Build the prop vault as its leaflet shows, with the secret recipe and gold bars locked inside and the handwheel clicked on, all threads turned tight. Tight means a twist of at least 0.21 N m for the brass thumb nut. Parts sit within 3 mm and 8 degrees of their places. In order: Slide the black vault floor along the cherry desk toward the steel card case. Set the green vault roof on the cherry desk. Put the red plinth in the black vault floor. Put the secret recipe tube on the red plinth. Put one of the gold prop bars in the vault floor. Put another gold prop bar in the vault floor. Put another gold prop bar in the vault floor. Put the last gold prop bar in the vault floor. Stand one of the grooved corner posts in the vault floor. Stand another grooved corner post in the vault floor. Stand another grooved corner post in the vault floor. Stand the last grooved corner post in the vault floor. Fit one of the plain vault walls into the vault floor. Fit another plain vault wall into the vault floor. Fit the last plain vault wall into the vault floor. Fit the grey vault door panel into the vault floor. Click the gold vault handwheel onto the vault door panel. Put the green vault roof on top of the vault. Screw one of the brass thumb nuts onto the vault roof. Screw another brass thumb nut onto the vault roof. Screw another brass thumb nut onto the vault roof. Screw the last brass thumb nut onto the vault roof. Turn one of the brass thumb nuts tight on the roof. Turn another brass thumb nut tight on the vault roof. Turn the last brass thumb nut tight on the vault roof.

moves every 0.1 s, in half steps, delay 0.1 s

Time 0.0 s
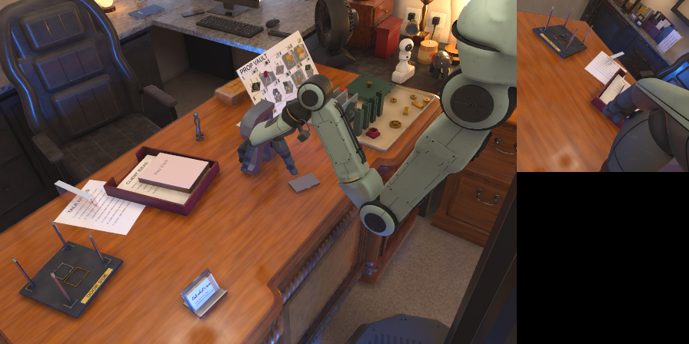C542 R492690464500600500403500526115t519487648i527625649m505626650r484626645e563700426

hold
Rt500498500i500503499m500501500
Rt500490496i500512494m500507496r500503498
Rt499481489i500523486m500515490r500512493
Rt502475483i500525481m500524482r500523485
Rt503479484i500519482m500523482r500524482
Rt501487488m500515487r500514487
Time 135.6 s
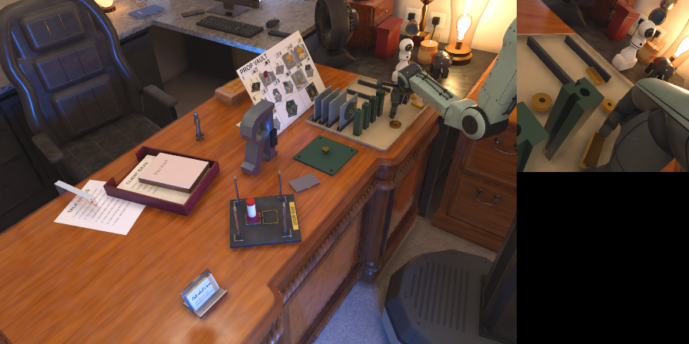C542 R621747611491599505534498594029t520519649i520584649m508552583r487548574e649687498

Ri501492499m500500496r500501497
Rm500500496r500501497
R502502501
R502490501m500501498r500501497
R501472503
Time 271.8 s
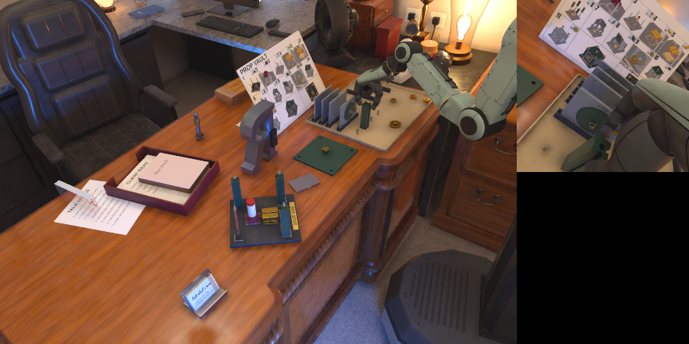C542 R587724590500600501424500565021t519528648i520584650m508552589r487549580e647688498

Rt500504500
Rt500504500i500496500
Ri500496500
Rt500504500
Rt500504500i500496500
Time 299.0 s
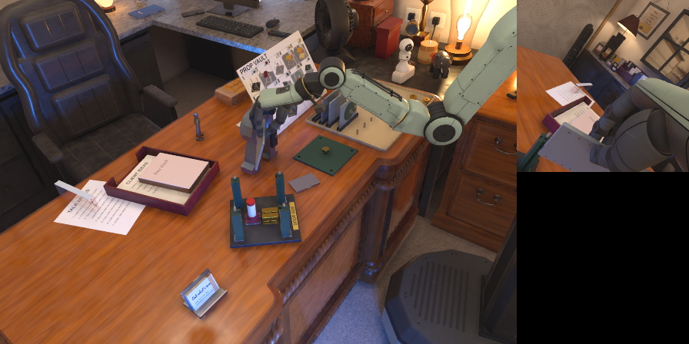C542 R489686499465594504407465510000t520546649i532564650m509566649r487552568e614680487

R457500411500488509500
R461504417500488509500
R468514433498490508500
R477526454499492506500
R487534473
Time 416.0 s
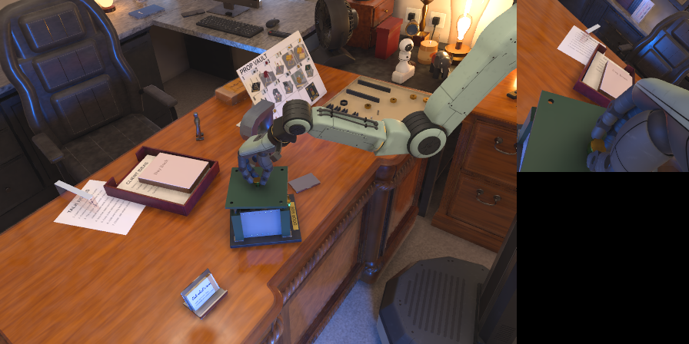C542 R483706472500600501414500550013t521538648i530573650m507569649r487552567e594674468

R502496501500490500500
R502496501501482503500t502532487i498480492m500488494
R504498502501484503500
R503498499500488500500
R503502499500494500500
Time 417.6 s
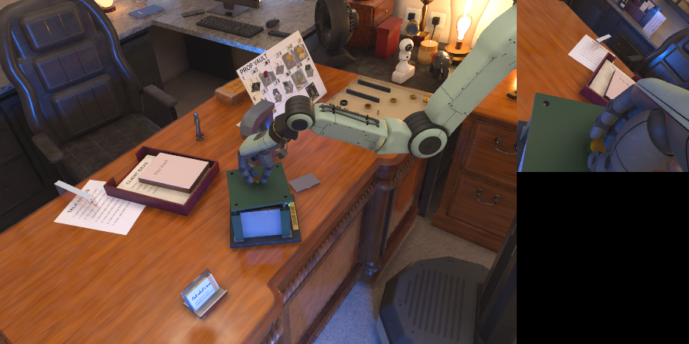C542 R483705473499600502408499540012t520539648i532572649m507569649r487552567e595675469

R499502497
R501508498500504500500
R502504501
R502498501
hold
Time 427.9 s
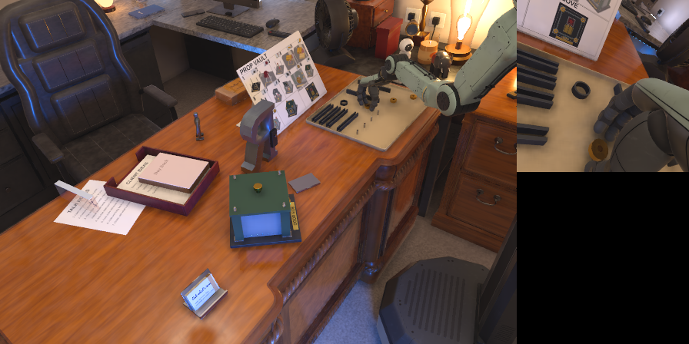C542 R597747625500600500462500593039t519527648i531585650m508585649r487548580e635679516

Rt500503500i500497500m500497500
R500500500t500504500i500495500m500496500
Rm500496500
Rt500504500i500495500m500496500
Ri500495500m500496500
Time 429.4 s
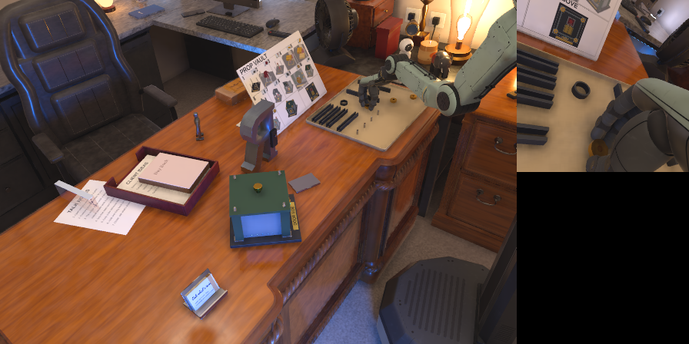C542 R597747625500600500462500593019t519534649i531573650m508573650r487548579e635679516

Ri499494498m500496498r500500496
Rt501510498r500500497
Rt501511497i499493498r500500497
Rr500501497
R500494500t501513497r500501497
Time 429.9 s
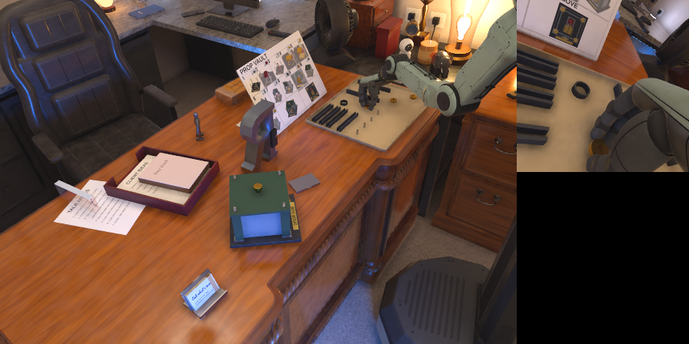C542 R597747625500600500462500593018t519535649i531573650m508573649r487548573e635679516

R500480500i498493498m499495499r500501497
R500470500i498492497m499495498r500501497
R500470500
R497462496
R494444494500498500500t501513497r499502499
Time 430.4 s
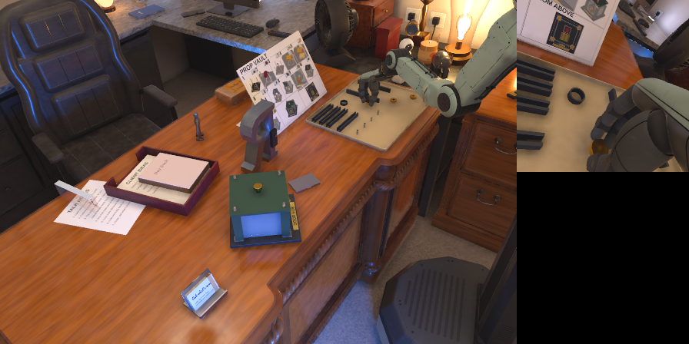C542 R597742625500600500462500593018t519535649i531572650m507573649r487550569e636679516

R490428485500494500500
R481416472498490499500
R471416457498486499500
R461424445498482499500
R452436433498480499500
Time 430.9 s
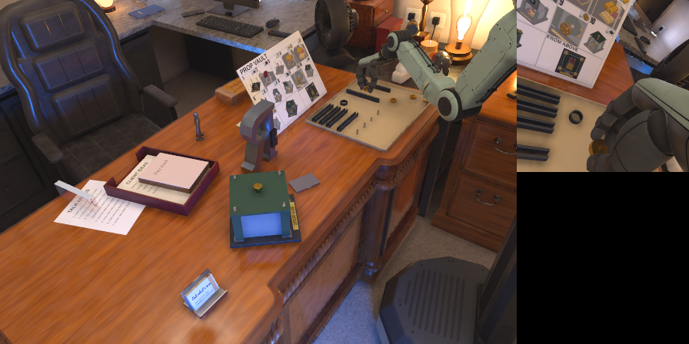C542 R592720617500600501455499589017t519536649i531572650m507572649r486552568e635680512

R447448426497478501500
R442460421497474501500
R442470419497472501500
R441478416498472499500
R439484415498472499500
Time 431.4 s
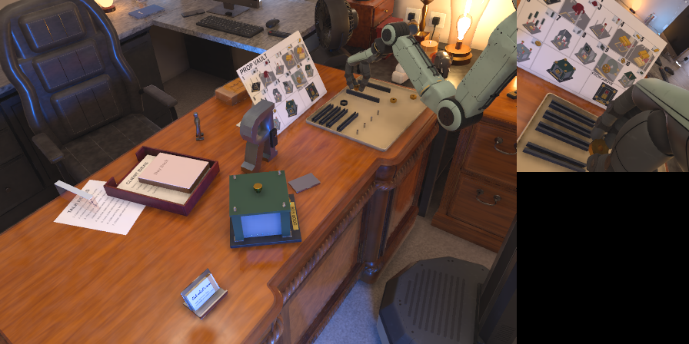C542 R577708597500600501436500577017t519536649i531572650m507572649r486552568e633683505

R437490414497472501500
R438494412497472501500
R440498413497472501500
R439500415499472502500
R437502414499472502500
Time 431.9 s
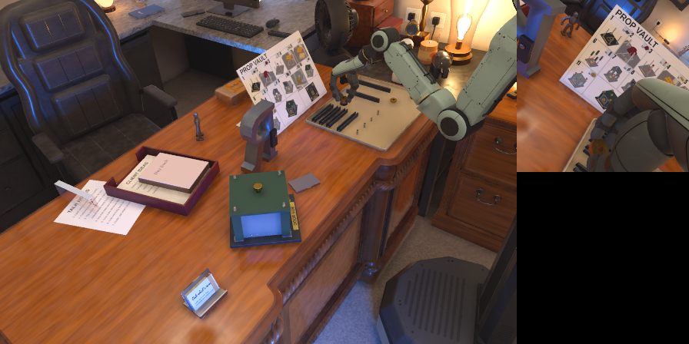C542 R560706573500600500418500558017t519536649i531572650m507572649r486552568e632685496

R438500412497472501500
R440500413497472501500
R440500413497472501500
R439500415499474502500
R439500415499474502500
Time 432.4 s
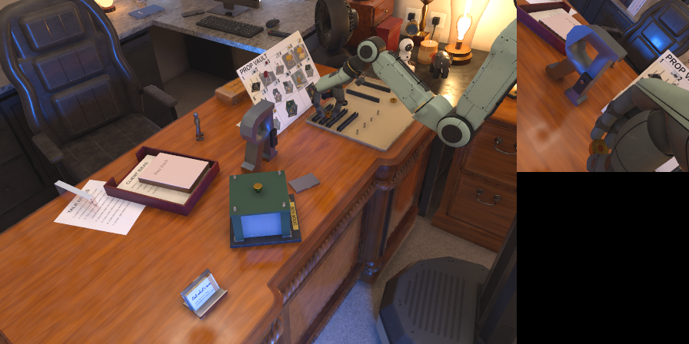C542 R543706550500600500406500534017t519536649i531572650m507572649r486552568e629686491

R440502413497472501500
R439500415497472501500
R442500419499474502500
R442500421499474502500
R444502422499474502500
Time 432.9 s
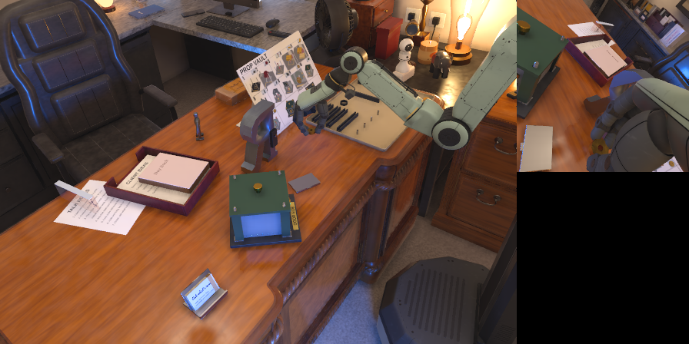C542 R526706527500600500400500510017t519536649i531572650m507572649r486552568e624685488

R446502423499476502500
R449500427498478499500
R449500430498478499500
R452502433499478502500
R455504435499478502500
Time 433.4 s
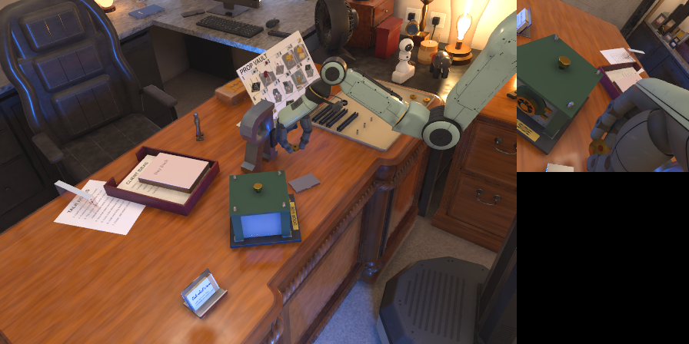C542 R512707507501600500401501487017t519536649i531572650m507572649r486552568e615683486

R456506438499480502500
R459508441499482502500
R467508452499486502500
R477510467499490502500
R486508483499494502500
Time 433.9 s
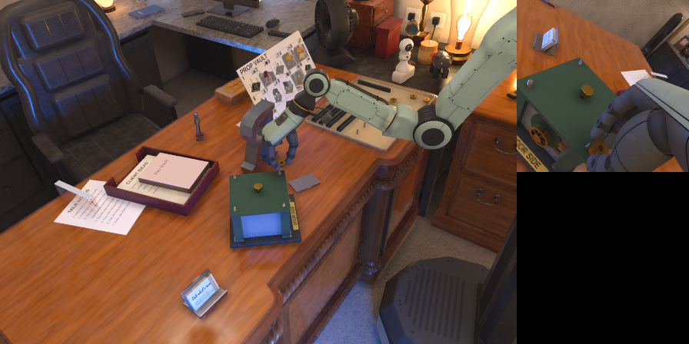C542 R501709492501600500404501471017t519536649i531572650m507572649r486552568e607680484

R496504495
R500500500
hold
hold
R500506500498500499500
R500512500497500496500
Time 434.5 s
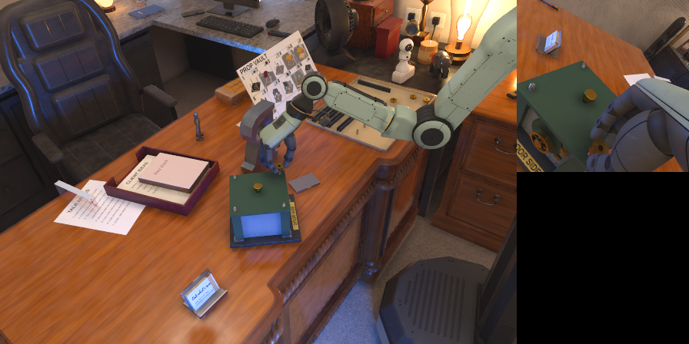C542 R500710490500600500405500469017t519536649i531572650m507572649r486552568e606680484

R500512500499504497500
R500510500500508500500
R500510500500514500500
R500508500500522500500
R500504500500528500500
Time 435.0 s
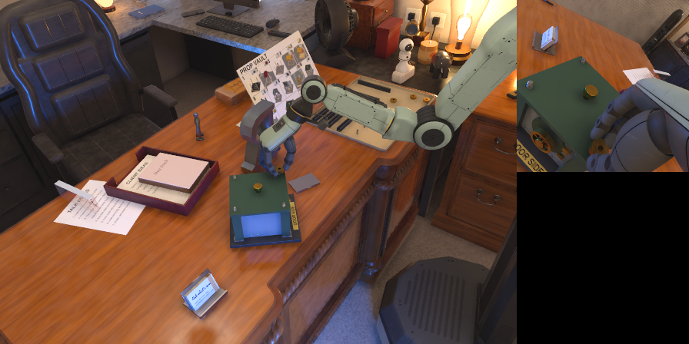C542 R499713490502600499403501475017t519536649i531572650m507573649r486552568e606680483

R503502499500530500500
R503502499500532500500
R500502500500534500500
R500502500500534500500
R502502501502534501500
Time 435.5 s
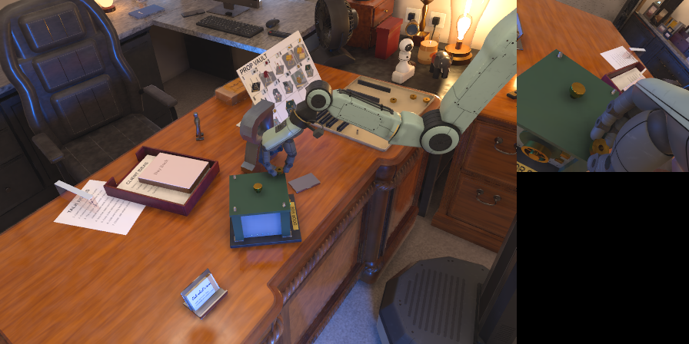C542 R499714490501600498400501504017t519536649i531572650m507573649r486552568e610682480

R501502498502530501500
R500502500500524500500
hold
R502502501501504498500
hold
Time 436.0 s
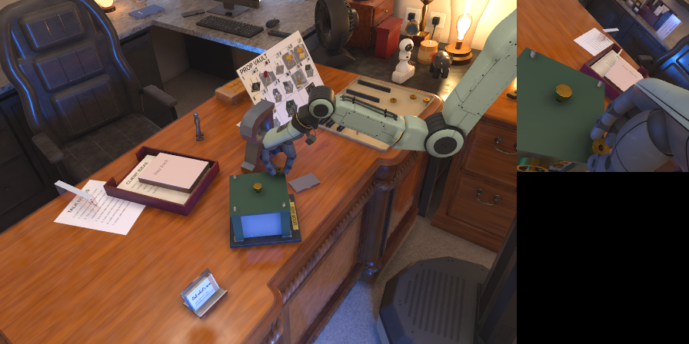C542 R499714490500600498404500528017t519536649i531572650m507573649r486552568e611682477

Ri498491497m501495498
R500502500t501509498i499493498m501496499
R496502503502500501500t500503499i500498499m500499499
R492502502504500500500t500499500i500501500m499500500
R487502502m499501500
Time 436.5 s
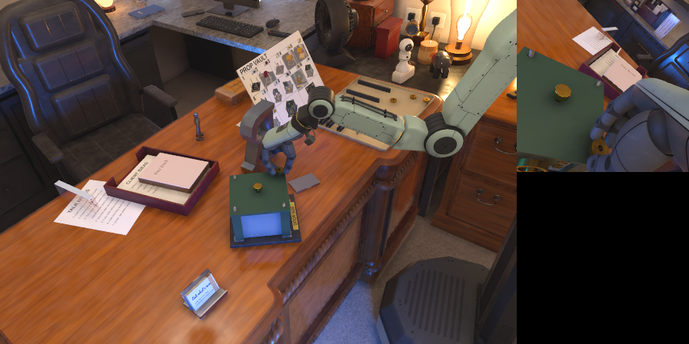C542 R499714490500600499404500529019t519534649i531572650m508573649r486552568e611682477

R482502499i500502500m500502500
R475502491500498500500t500502499i500502500m500502500
R466500484499496502500t501503499i500504500m500504500
R457500488501494503500t503503498i500508500m500507500r500499503
R452500501502494501500t503504498i500511500m500510500r500499506
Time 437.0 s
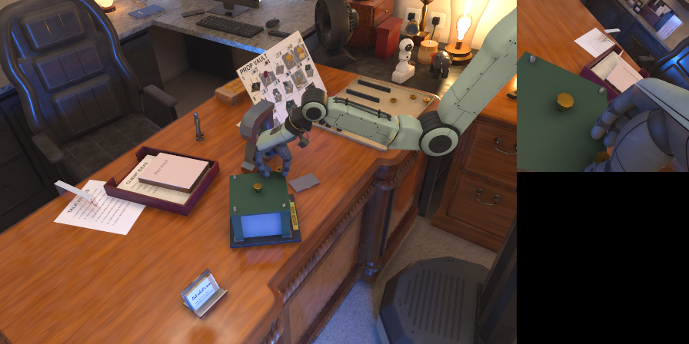C542 R495714489501600500404501527033t517523650i531575650m507575649r486552568e606681477

R460498524501494503500m501508501r500499506
R477498542499496502500t498503499r501499506
R507498547500496500500t496501499r501498505
R529500538499494502500t494499500r501498505
R541502517499494502500t494495501r500499503
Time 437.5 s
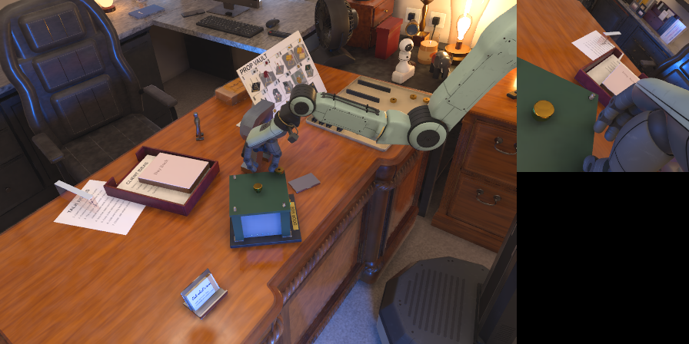C542 R488714496500600500403500523034t523532647i531586650m508586650r487549577e600678480

R544502494500494500500t495493502
R531502471500494500500t498492502
R515502460500494500500t501493501
R495500459t503496501
R479498464500496500500t506499501
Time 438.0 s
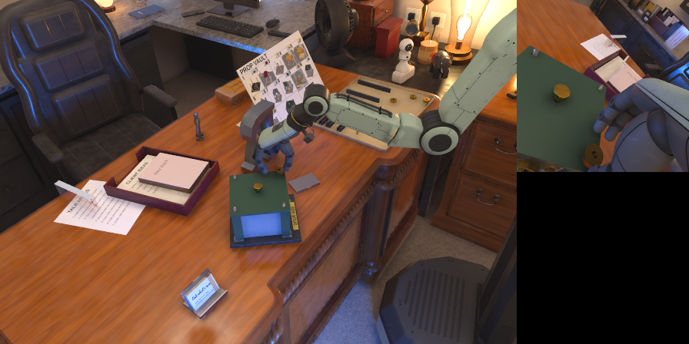C542 R496714491500600500402500518044t514522649i531586650m508586650r487549579e608681479

R464498478500494500500t505503500
R456500497t504506500
R460498519500496500500t502509499
R475498539502494501500t499510499
R499498547t496508499
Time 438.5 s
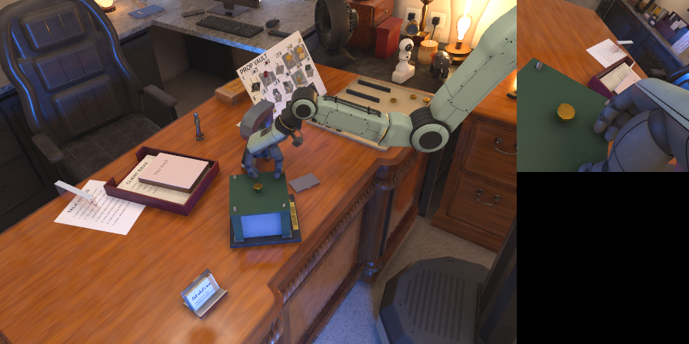C542 R488714488501600500401501515045t525521650i531586650m508586650r487549579e601678478

R524500545499496502500t493503499
R540500526499494502500t492498500
R545502501500494500500t494493500
R535502478501494498500t496491501
R521502461501494498500t500491501
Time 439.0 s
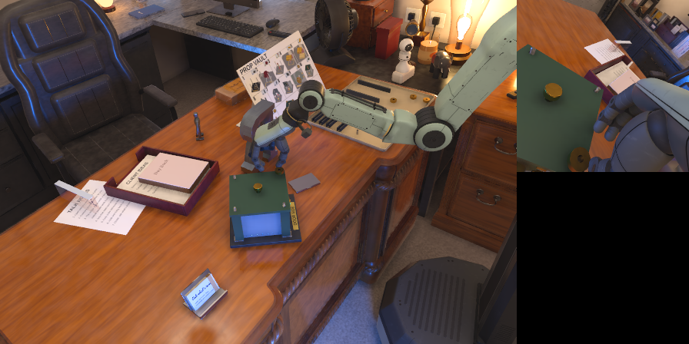C542 R494714495500600500401500510035t516531647i531586650m508586650r487549579e605680481

R500500457500496500500t503494501
R483502459498496499500t506497501
R466500475500496500500t507502501
R457500491500496500500t506506500
R460498515499496502500t503509500
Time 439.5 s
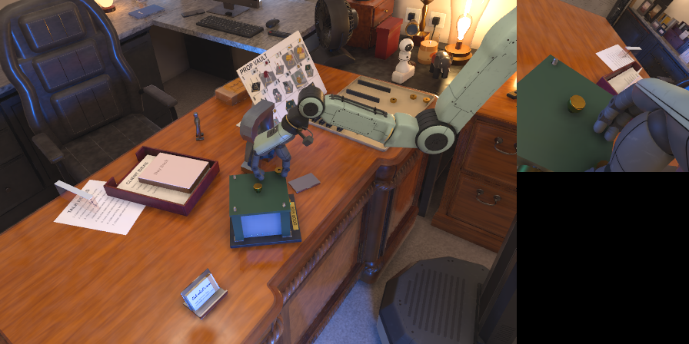C542 R493714487501600500400501506049t518517649i531586650m508586650r487549579e605680478

R469498536499494502500t500510499
R494498549t497509499
R517500548500496500500t492504499
R537502529500494500500t492499500
R546502504500494500500t493494501
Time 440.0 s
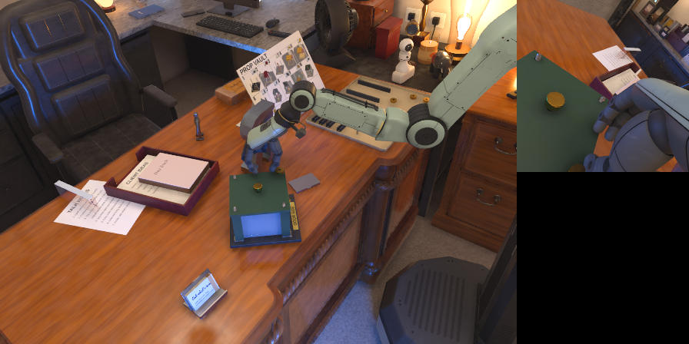C542 R489714495500600500400500502032t522534647i531586650m508586650r487549579e600677482

R540502481500494500500t496492501
R525502466500494500500t500491502
R505502457500494500500t503492501
R487500457500496500500t506496501
R469500469500496500500t508501500
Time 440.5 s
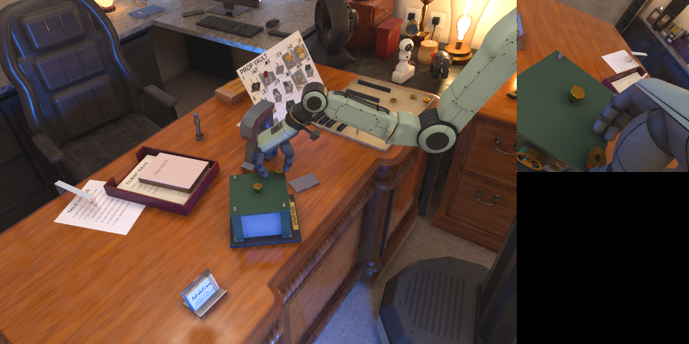C542 R496714490500600500400500497044t512522649i531586650m508586650r487549579e607681480

R457498486500496500500t507506500
R458498511500496500500t504509499
R467498532499496502500t500510499
R489498546499496502500t496509499
R515500549500494500500t492504500
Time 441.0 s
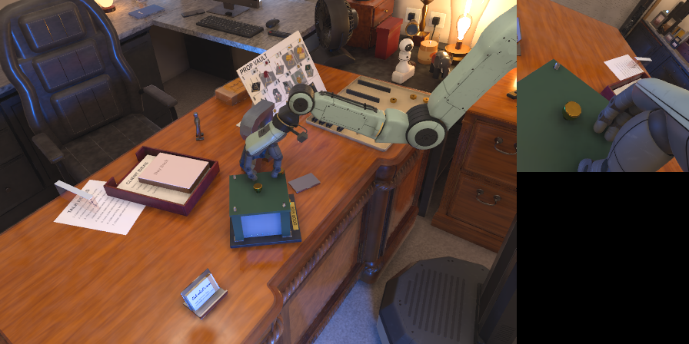C542 R487714489500600500400500494039t527528648i531586650m508586650r487549579e599677481

R535502532500494500500t492499500
R544502510500494500500t493495501
R540502485500494500500t496492501
R529502468t500491501
R509502457500496500500t503491501
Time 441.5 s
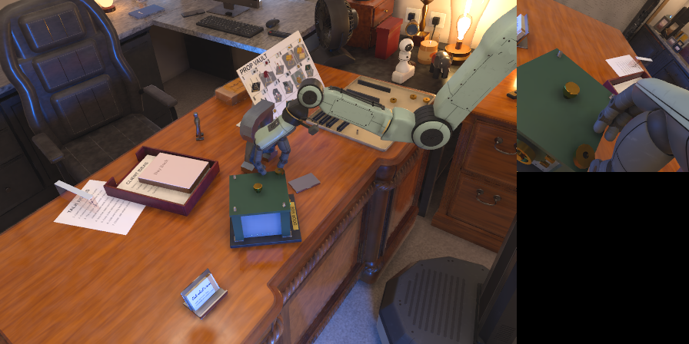C542 R495714493500600500401500489037t513530648i531586650m508586650r487549579e605679483

R492502455500494500500t507495501
R472500467500494500500t508501501
R459498483500496500500t507505500
R456498506500496500500t504509500
R464498528499496502500t500510499
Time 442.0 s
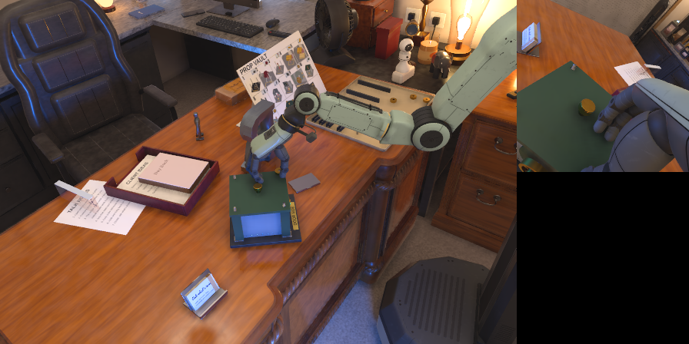C542 R490714485501600500401501485048t523518649i531586650m508586650r487549579e603679480

R485498544499496502500t496509499
R509500550500494500500t493505499
R530500537500494500500t492499500
R543502514t493494501
R541502491500496500500t495490502
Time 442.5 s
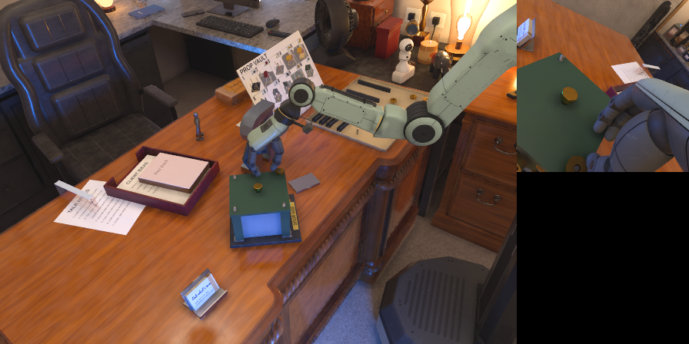C542 R490714494500600500402500481030t519537647i531586650m508586650r487549579e600677484

R533502472500494500500t499490502
R516502458500494500500t504490502
R495502454500494500500t506495501
R476500464t507501500
R461498479500496500500t506506500
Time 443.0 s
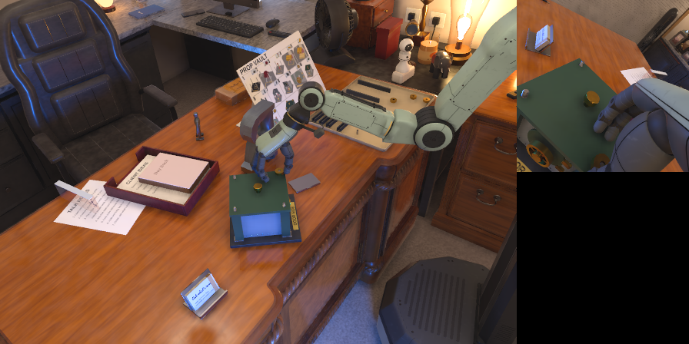C542 R496715487500600500403500477048t515518649i531586650m508586650r487549579e605680481

R457498504500494500500t503507499
R462498525t500509499
R482498542499496502500t496507499
R504498552499494502500t492507499
R523498546502494501500t488505499
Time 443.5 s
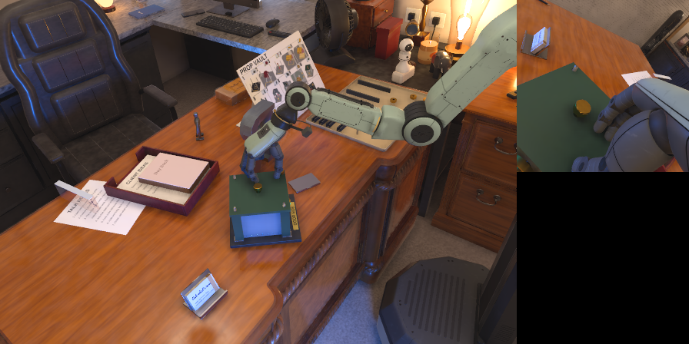C542 R488715487501600499404501474043t535524649i531586650m508586650r487549579e597676483

R536498535504494502500t481499500
R541498520502492501500t477491502
R545498509t474482504
R542500511t473474505
R532504517t476480506i500498500m500498500
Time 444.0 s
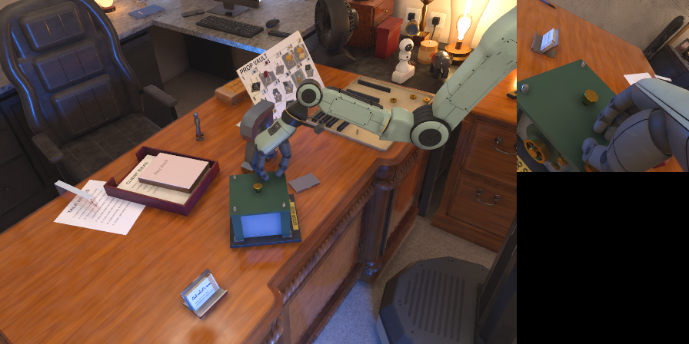C542 R496714488499600499404499470019t534547643i531586650m508586650r487549579e604679483

Rt485489505i500495500m500495500
R499508506500496500500t501499501m500495500
R496502495i500495500m500495500
Ri500495500m500495500
R503500495i500496500m500495500
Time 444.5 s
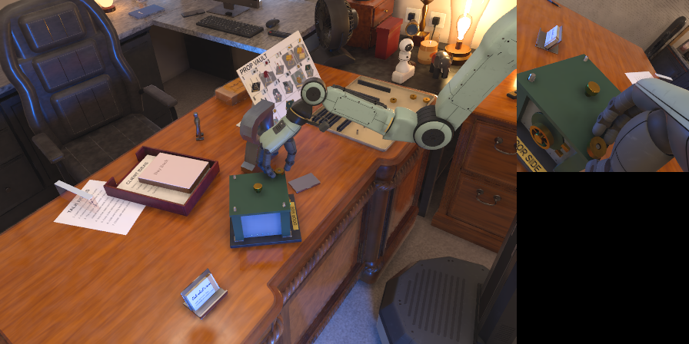C542 R499715491500600500405500469032t519528649i531580650m508579650r487549579e607680484

Ri500495500m500495500
R500500504i500495500m500498500
Ri500495500m500500499
R500500500i500498500m500501500
Rt501509498i499497499m500496499
